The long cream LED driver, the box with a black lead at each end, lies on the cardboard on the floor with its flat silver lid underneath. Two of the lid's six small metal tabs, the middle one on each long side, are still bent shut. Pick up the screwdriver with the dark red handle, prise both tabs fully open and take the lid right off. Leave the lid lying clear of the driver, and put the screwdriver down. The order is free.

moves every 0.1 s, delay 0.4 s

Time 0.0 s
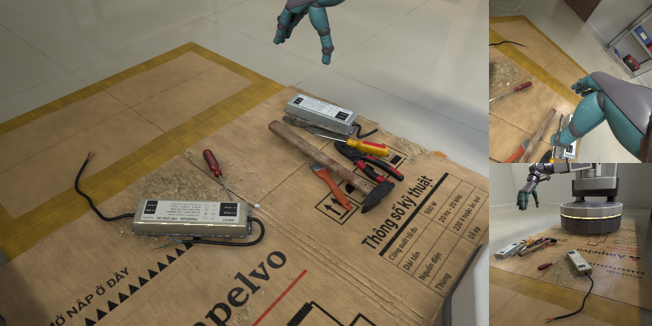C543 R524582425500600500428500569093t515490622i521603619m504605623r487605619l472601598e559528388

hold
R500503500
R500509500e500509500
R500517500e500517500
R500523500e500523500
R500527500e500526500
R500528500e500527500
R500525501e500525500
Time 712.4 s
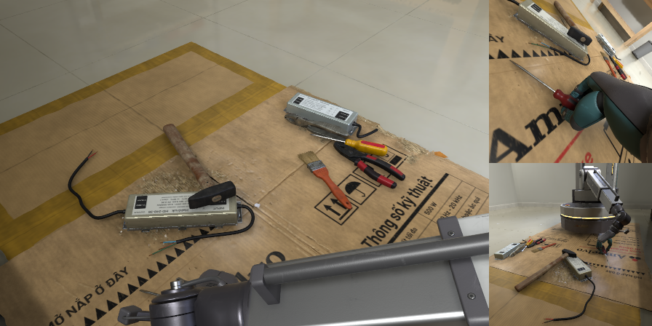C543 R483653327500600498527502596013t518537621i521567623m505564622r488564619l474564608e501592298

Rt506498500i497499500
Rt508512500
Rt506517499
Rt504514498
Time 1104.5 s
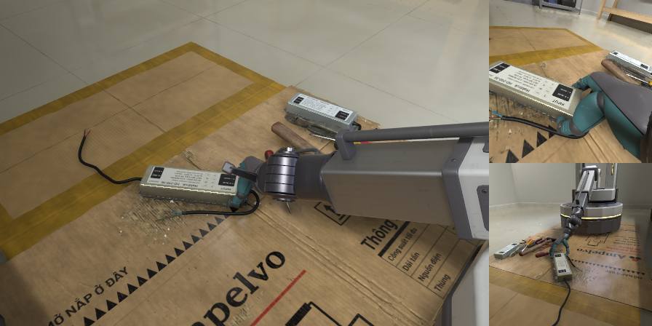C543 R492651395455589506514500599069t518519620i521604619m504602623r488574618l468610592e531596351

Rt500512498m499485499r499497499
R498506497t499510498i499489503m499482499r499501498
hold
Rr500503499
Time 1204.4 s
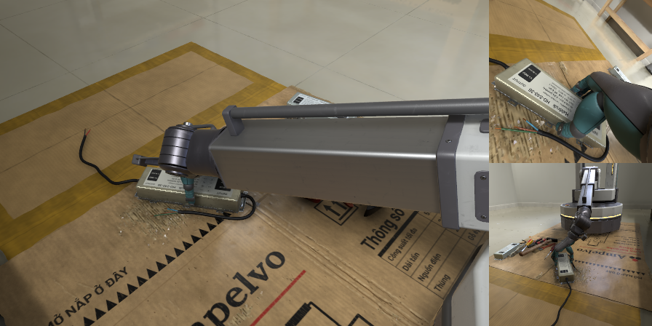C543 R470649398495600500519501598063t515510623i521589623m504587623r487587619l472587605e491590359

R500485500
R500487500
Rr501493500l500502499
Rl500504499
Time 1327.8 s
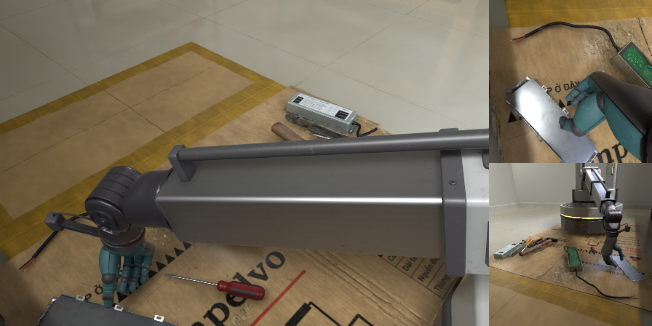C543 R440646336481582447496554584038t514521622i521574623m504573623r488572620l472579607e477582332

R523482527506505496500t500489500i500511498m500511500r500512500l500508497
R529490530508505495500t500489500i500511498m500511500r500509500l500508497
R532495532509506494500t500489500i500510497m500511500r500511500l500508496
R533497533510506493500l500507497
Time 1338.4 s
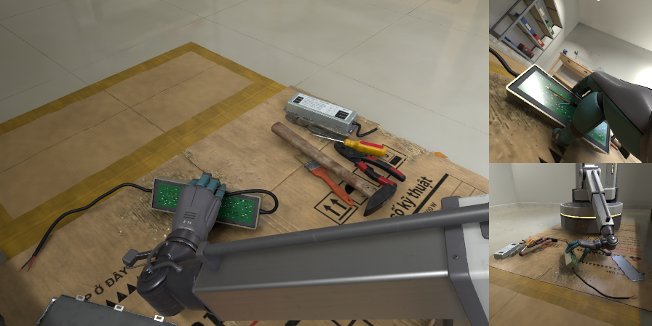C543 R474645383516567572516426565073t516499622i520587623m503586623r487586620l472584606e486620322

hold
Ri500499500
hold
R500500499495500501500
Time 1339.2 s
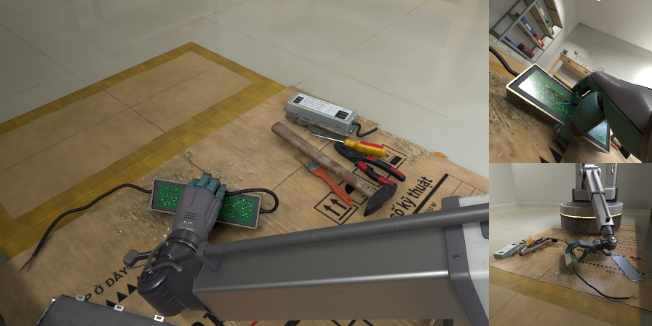C543 R475645383516567572515426565067t517505623i520587622m503587623r487586619l472585606e486619323

R500494496483500504500t500503500
R499494494486500503500i500499500
R498495492489500503500i500499500m500497500
R498496491491500502500i500500501
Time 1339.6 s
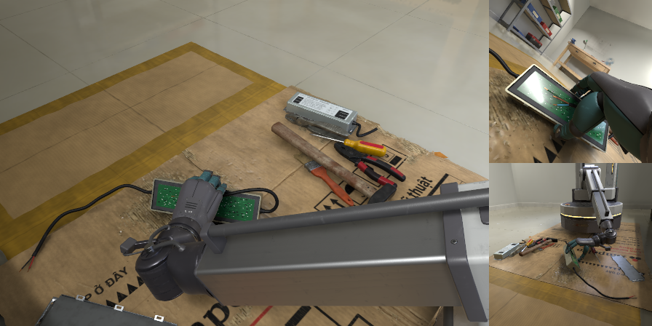C543 R474644382512582556519442579068t517505623i520587622m503587623r487587619l472584606e488607325

R498497490493500502500
R498498490494500501500m500498500
R497499490495500501500m500498500
R498500492496500501500
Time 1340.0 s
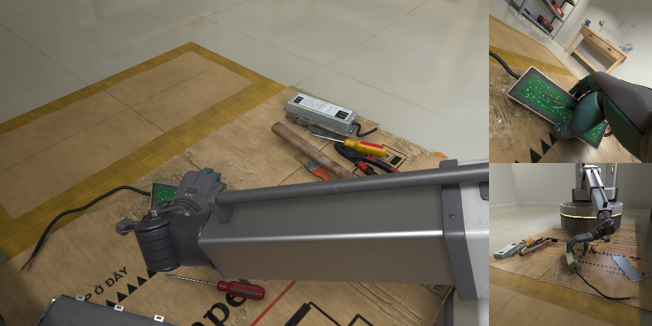C543 R474641379508591540521459589065t517507623i520587622m503588623r487586619l472584606e489597327

R498500494497500501500i500500499
R499501496
hold
hold
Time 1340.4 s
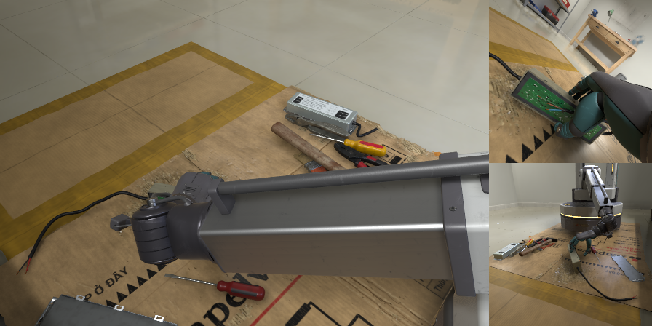C543 R473640374506594533522467592064t517508623i520587623m503586623r488585620l472584606e489593325

hold
hold
hold
R500500500t499500500m501500499r500502500l500503499
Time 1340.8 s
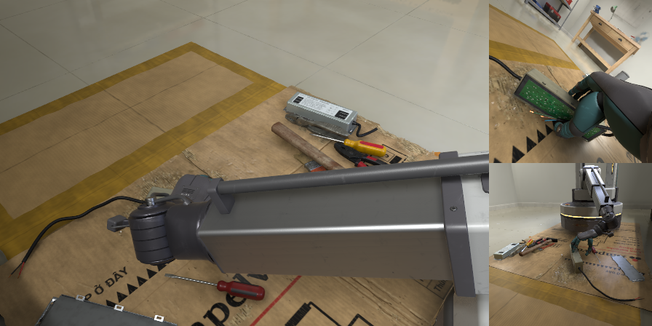C543 R472640373506595531522468592064t517508623i520587623m503587623r488585620l472584606e489593324

R500494500t498501498i501499500m501499499
R500488501499500500500t498501499r500501500
R501482504495500501500t499501499
R502485507490500502500
R503490510486500503500
R503494512483500504500
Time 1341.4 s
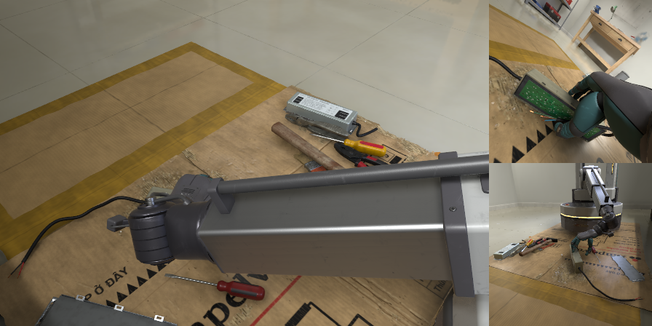C543 R472639373506595531522469592063t516509623i521587623m504586623r487587620l472587605e489590325

R504496514482500504500
R503496514482500504500
R503497512483500504500
R502499511485500504500
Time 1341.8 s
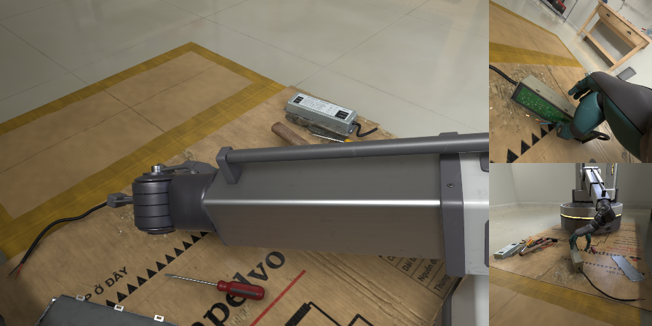C543 R473634376503599516522484596062t515509622i521586623m504586622r487586620l472587605e492579334

R502505507490500502500
R501512502494500501500
R500515498
R499516498
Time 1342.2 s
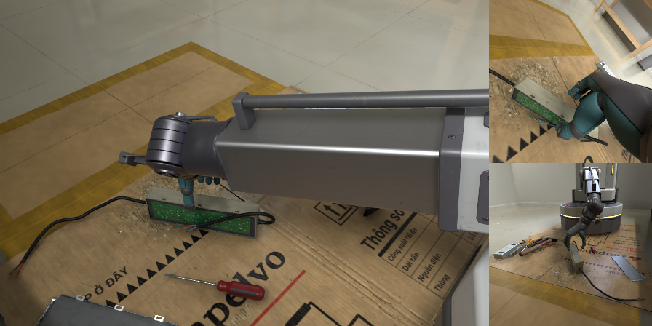C543 R474633380497600491523510597062t515509622i521586623m504586622r487586620l472587605e495573348

R499515498
R499513498
R500508498
hold
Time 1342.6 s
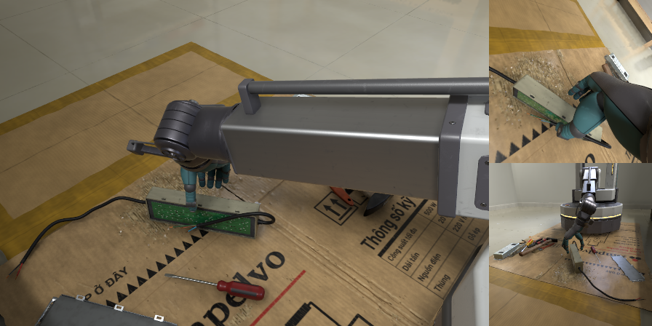C543 R474637380495598483522517596062t515509622i521586623m504586622r487586620l472587605e495577350

hold
hold
Rt500503500i500496500m500497501r500497500l500497501
Rt500505500i500495500m500495501r500495500l500496501
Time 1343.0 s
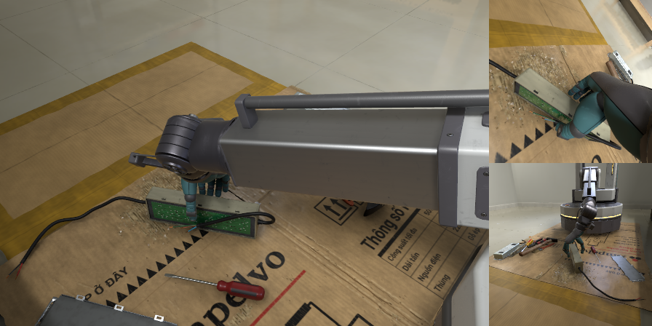C543 R474642380495599483522517596062t515509622i521586623m504586622r487586620l472587605e495580350

Ri500495500m500495500l500495501
Ri500496500m500495500r500495500l500496501
Ri500495500m500494500r500495500l500499500
Rt500502500i500495500r500495500
Rt500502500i500495500m500495500r500495500l500499500
Rt500503500i500495500m500494500r500495500l500501500
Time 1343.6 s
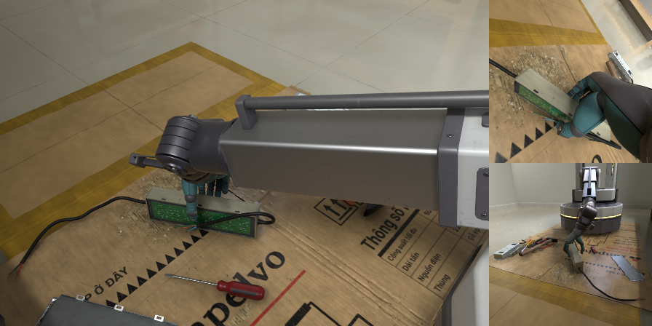C543 R474642380495599483522517596053t515513622i521581623m504581623r488582620l472583606e495580350

Rt500503500i500495500m500494500r500495500l500499500
Rt500504500i500494500m500499500r500495500
R500501500t500504500i500496500r500494500
Rt499505500i500499500r500499500l500499501
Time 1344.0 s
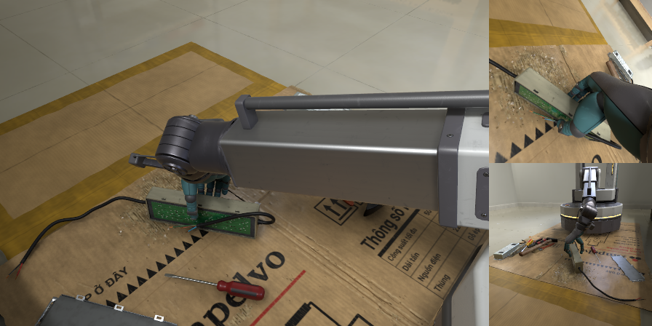C543 R474642380495599483522517596045t515516622i521576623m504575623r488576620l473582606e495580350

Rt499505500l500496501
Rt500505500l500493502
Rt500505500l500498500
Rt500505500i500499500l500498500
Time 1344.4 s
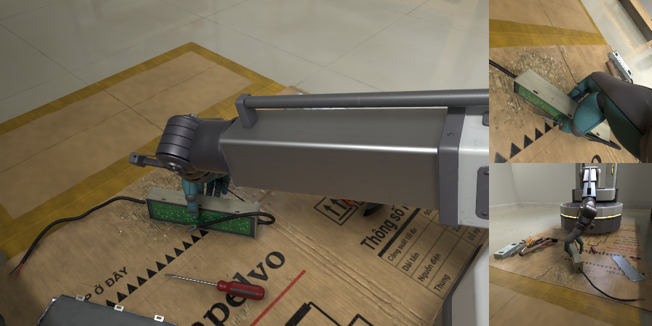C543 R474642380495599484522517596038t516520622i521572623m504573623r487571620l473581606e495580350

Rt500505498i500494499m500497499r500497499l500496500
Rt501512496i500489498m500494498r500496499l500491500
Rt502519493i499485497m500492498r500495499
Rt502521493r500496499
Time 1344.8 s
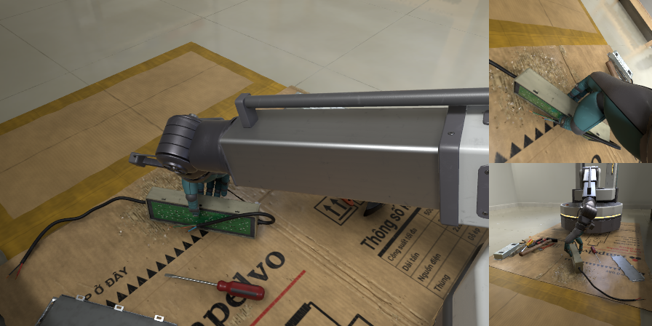C543 R474641380495599483522517596034t515524622i521573623m504574623r487573620l473577607e495580350

hold
hold
R499500497503500499500
R499500495506500498500
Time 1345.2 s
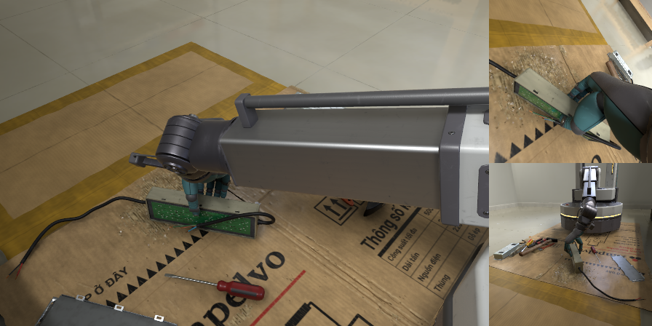C543 R474642380495599484522517596031t515525622i521571623m504572623r487572619l472570607e495580350

R498499492510500498500
R498498491513501497500
R498499490515501497500
R498499490516500497500
R497499489516500497500
R497499489515500496500
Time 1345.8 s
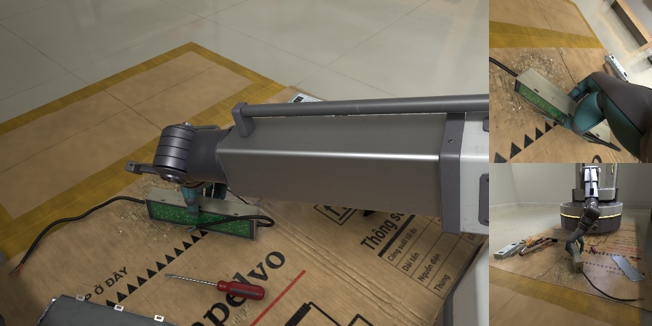C543 R474641378498600494522507597031t515526622i521571623m504572623r487571619l472569607e493583342

R497500489515500496500
R497499489515500497500
R497500489515501497500
R498500489515501497500
